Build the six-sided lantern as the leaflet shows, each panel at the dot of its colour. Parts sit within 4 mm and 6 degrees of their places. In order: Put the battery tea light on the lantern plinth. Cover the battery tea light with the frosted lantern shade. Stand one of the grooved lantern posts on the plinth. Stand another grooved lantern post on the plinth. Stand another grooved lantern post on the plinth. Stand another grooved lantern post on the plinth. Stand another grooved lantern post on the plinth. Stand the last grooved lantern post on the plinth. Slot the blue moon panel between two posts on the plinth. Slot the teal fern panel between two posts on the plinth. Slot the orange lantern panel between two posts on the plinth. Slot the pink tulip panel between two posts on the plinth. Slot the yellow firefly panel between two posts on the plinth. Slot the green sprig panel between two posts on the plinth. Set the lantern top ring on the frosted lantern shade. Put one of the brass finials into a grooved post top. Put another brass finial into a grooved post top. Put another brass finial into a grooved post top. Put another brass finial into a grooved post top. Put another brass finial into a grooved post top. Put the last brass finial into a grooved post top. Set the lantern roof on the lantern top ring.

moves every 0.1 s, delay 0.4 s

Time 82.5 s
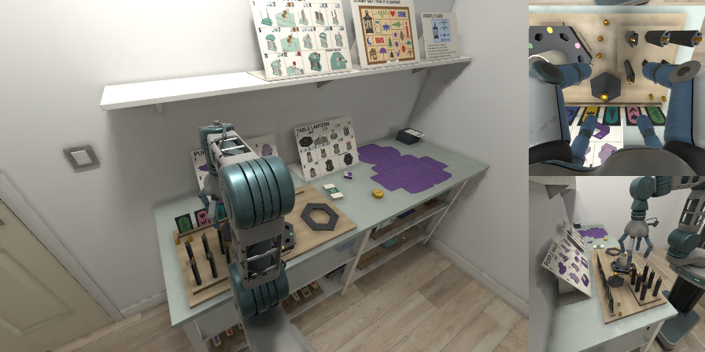C536 R469632379500600500405500531094t500443658i557500658m500557658r444500657e497556313

R494514497t500512500i487500500m500487500r512500500
R494514496t500513500i487500500m500487500r513500500
R494515496t500506500i494500500m500493500r506500500
R495515497t500504499i493500498m500493498r507500498
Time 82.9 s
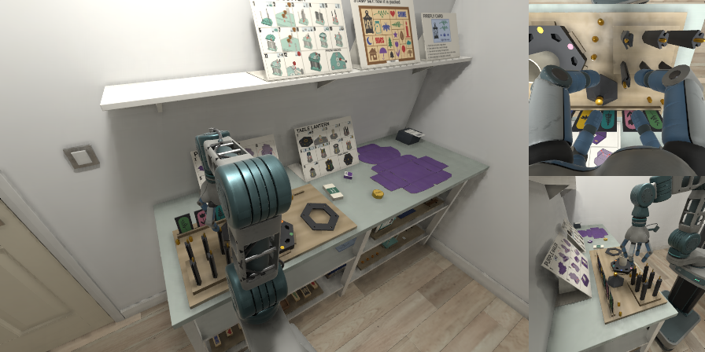C536 R466637377500600500405500531066t500458658i543500658m500543658r457500658e496556313

R496515498t500504500i495500500m500495500r505500500
R497516498t500504499i495500498m500495498r505500498
R498518499t500507498i491500497m500491497r509500497
R499518500t500501500i498500500m500498500r502500500
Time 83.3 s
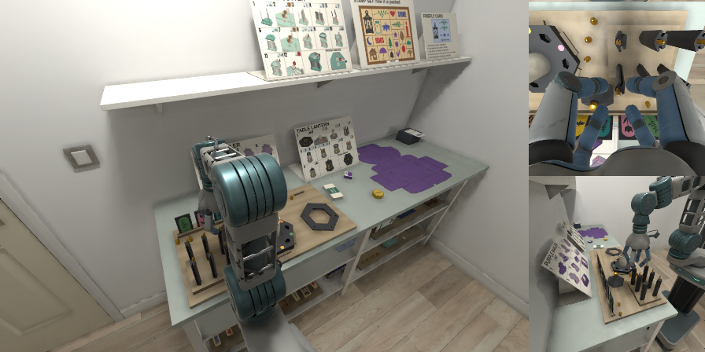C536 R463644376500600500405500531041t500471658i531500658m500530658r469500658e494556314

R500516500t500504498i494500498m500494498r506500498
R500509500t500499501i502500501m500502501r498500501
Rt500504499i495500498m500495498r505500498
Rt500499501i501500501m500501501r499500501
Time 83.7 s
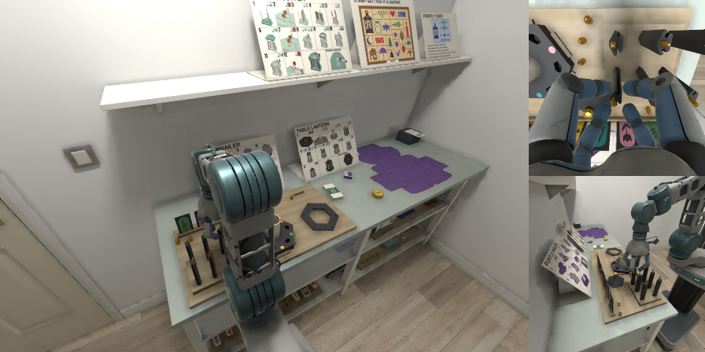C536 R462651375500600500405500531028t500476656i524500656m500523656r476500656e493556316

Rt500503498i494500498m500495498r505500498
Rt500502501i500500502m500500502r500500502
Rt500502501
Ri500500502m500500502
Rt500503501i498500501m500498501r502500501
Rt500504501i496500501m500496501r503500501
Rt500504500i496500500m500496500r504500500
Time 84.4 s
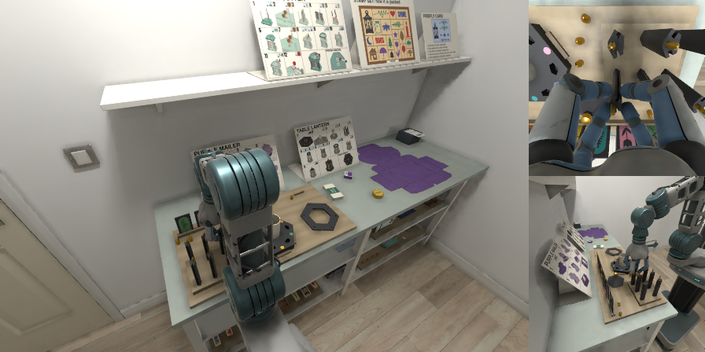C536 R462654375500600500405500531021t500479655i519500655m500520655r480500655e492556318

Rt500500499i498500500m500501500r505500500
Rt500507496i491500495m500490495r509500495
Rt500513493i481500489m500480489r519500489
Rt500518490i473500483m500472483r526500483
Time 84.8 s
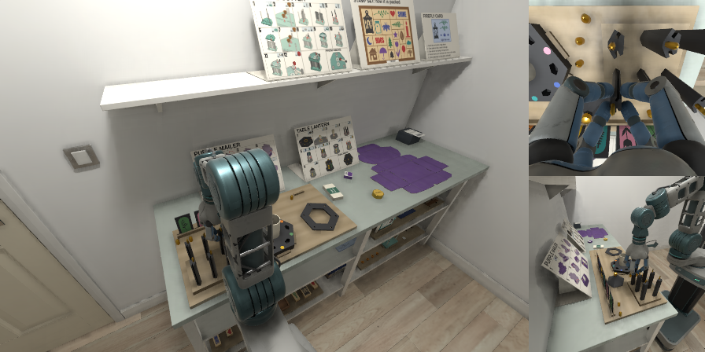C536 R462654375500600500405500531018t500482658i519500658m500519658r480500658e492556318

R500499500t500517491m500474484
R500492500i475500485r524500485
R501483500t500515492
R503476501
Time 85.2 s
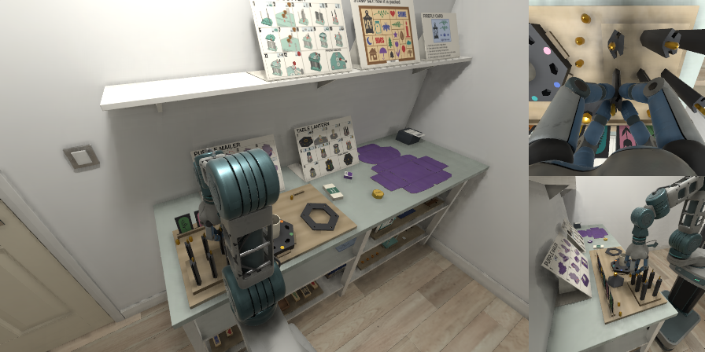C536 R462654375500600500405500531015t500484656i517500657m500517657r483500657e492556318

R507472503
R516470508
R527469512
R535470517
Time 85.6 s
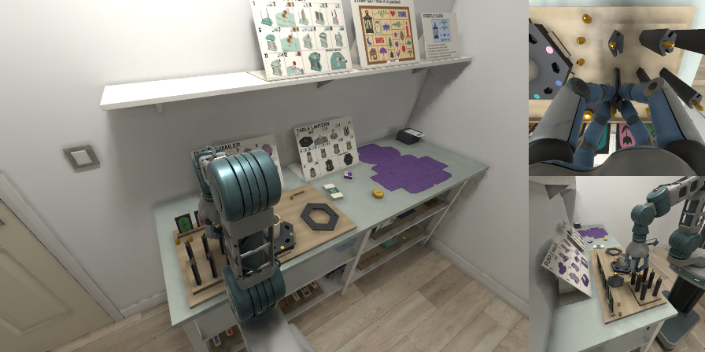C536 R462651375500600500405500531014t500484656i517500657m500517657r483500657e493556316

R539473519
R541476521
R542478522
R543481523
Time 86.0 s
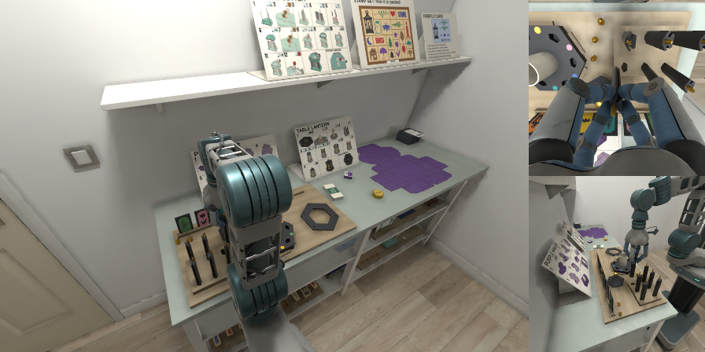C536 R469638378500600501405500531014t500484656i517500657m500517657r483500657e497556313

R543483523
R544487522
R545492522
R545501520
